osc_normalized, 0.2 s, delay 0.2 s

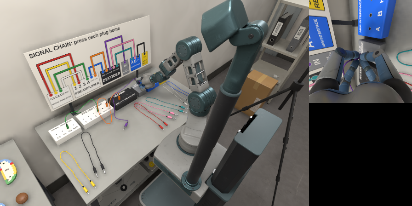R 627 -164 100, 74 0 -67, -47 71 -52, 10, tips 0 -18 156, 11 0 154, 0 11 153, -18 0 156. Base. Camera -173 575 965, 48 -54 -70, -71 -70 6

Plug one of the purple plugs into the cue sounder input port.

[-0.004, 0.000, -0.029, 0.000, 0.000, 0.000, 0.99, 0.000, 0.000, 0.000, 0.000, 0.000, 0.000, 0.000, 0.000, 0.000, 0.000, 0.000, 0.000, 0.000, 0.000, 0.000]
